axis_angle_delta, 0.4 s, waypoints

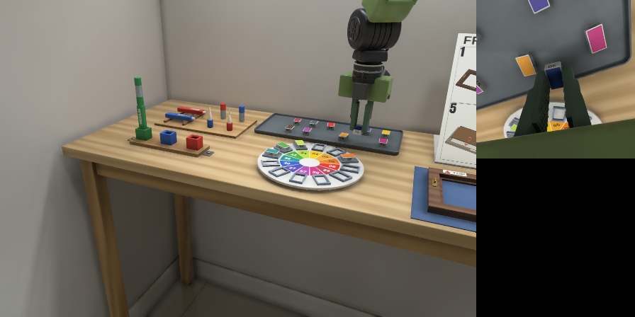R 927 -43 36, 0 0 -100, -70 -71 0, 18. Base. Camera 136 429 361, 89 -19 -41, -21 -98 0

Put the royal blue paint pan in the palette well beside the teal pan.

position: -4.5 13.7 1.1; rotation: -0.01 0.01 -1.00 25.7; gripper: 1.3
base: 0.0 0.0 0.0
